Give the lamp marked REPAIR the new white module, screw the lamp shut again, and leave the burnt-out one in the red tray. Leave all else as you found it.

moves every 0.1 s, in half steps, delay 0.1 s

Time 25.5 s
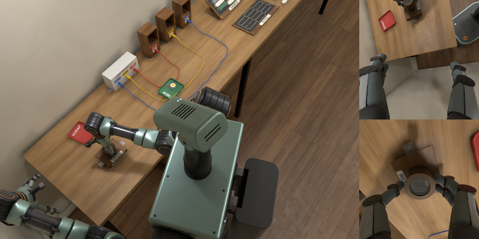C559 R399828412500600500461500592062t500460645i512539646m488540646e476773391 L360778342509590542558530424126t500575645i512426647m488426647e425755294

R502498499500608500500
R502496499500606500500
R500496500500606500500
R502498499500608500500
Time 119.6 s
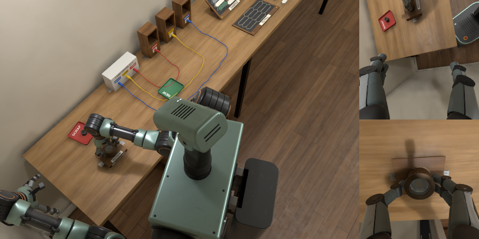C559 R399828412500600502566499575049t500467645i512533646m488533647e476773390 L360778341509590542558530424126t500575645i512426647m488426647e425755294

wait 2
R503496498t500519495i500486497m500485497
Rt500506499i500495499m500495499
Rt500499500i500501500m500501500
R502494499498504501500t500498500i500502500m500502500
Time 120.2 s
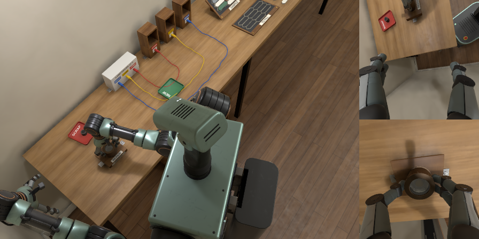C559 R399828412500600502567499574051t500465645i512533646m488534647e476773390 L360778342509590542558530424126t500575645i512426647m488426647e425755294

Rt500497500i500503500m500503500
R502492499t500497500i500504500m500504500
R502482499t500488500i500512500m500511500
R502472499t500483500i500517500m500517500
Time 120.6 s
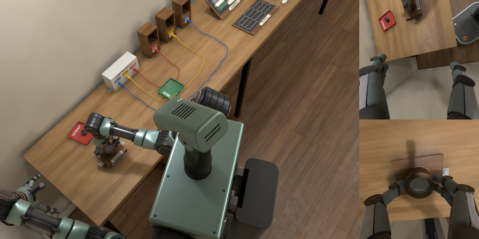C559 R399826412500600501568499573062t500460645i512539647m488539647e476773390 L360778342509590542558530424126t500575645i512426647m488426647e425755294

R502462499m500514500
R503460501
R503464501499500506500
R504472499498500511500
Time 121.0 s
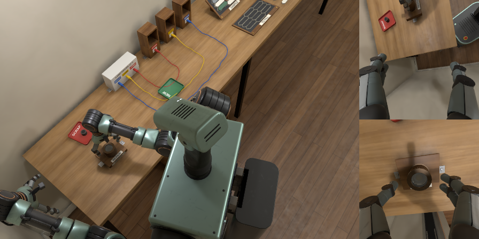C559 R399819412498600501568501573089t500446645i512552647m488552647e476773391 L360778342509590542558530424126t500575645i512426647m488426647e425755294

R507472500495500518500
R512466504492500524500
R524468508491500530500
R537474509491500534500
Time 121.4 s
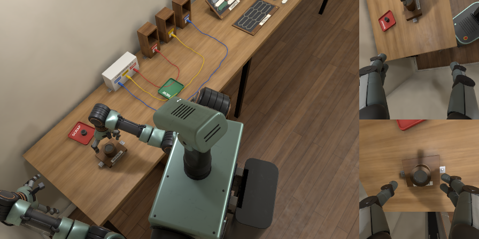C559 R401812413481598496567516573090t500446645i512552646m488553647e486777394 L360778341509590543558530424126t500575645i512426647m488426647e425755294

R545478511491500534500
R549482513491500534500
R546484513492500532500
R543486511491500527500
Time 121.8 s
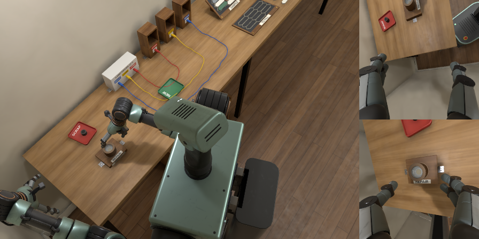C559 R411808415455589490560538571090t500446645i512553646m488553647e509780404 L360778342509590542558530424126t500575645i512426647m488426647e425755294

R536490508492500524500
R528492506493500519500
R521492503496500512500
R513494501498500508500
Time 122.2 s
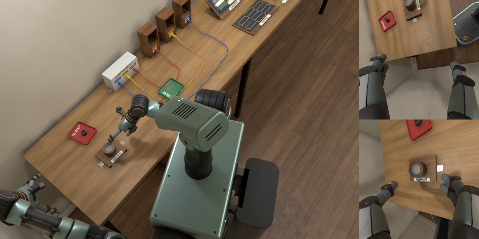C559 R416806417446583486555547569090t500446645i512553646m488553647e525776415 L360778342509590542558530424126t500575645i512426647m488426647e425755294

R506496498
R503498498
hold
hold
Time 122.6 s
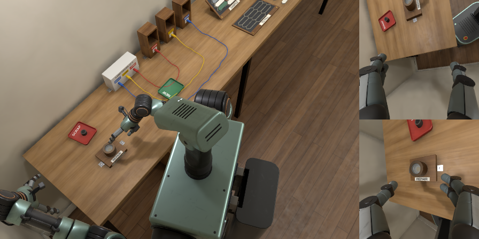C559 R417806417444582486554549569090t500446645i512553646m488553647e527775416 L360778342509590542558530424126t500575645i512426647m488426647e425755294

hold
hold
hold
hold
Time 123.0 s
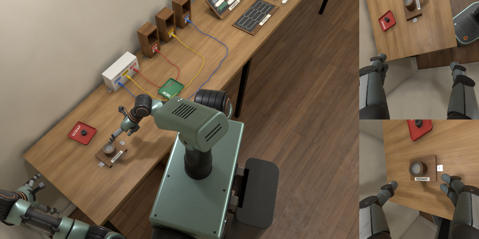C559 R417806417444582486554549569090t500446645i512553646m488553647e527775416 L360778342509590542558530424126t500575645i512426647m488426647e425755294

hold
hold
hold
hold
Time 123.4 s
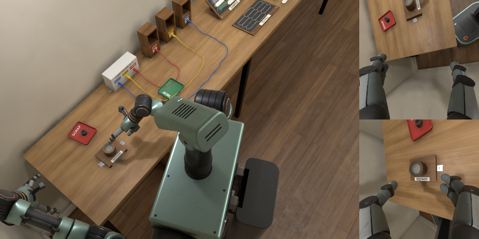C559 R417806417444582486554549569090t500446645i512553646m488553647e527775416 L360778342509590542558530424126t500575645i512426647m488426647e425755294

done
